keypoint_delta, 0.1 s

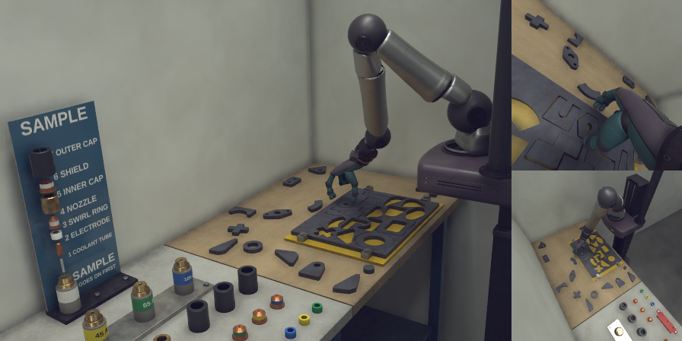R 239 676 1651, 1 100 -2, -80 2 60, 61, tips 15 9 125, 23 84 126, 6 84 125, -10 41 58, -22 40 53. Base. Camera 723, -2 33 94, 100 6 0

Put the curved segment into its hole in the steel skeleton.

R457490514498500511499498497t500501500i500501500m500500500r500500504l501500503 B500500500
